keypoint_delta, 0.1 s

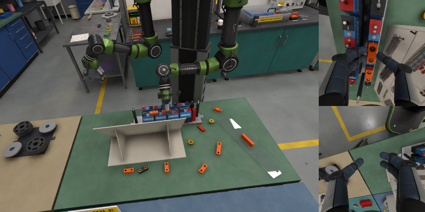R -424 595 891, 0 100 0, 99 0 -11, 38, tips 0 -28 146, 12 26 147, -12 26 146. L -12 733 740, 0 100 3, 12 3 -99, 20, tips 0 19 145, 12 -18 146, -12 -18 146. Base. Camera 859, -5 69 73, 100 7 0

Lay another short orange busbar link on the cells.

R500500500505500500496500501t500500500i500500500m500500500 L506478499505501489496501510t500506500i500493500m500494500 B500500500
